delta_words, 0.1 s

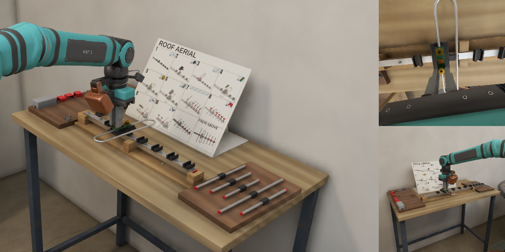R -176 644 1369, 0 100 0, 81 0 -58, 15. Camera 731, 3 42 91, 100 -8 0

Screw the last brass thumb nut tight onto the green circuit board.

R right 0 open 10
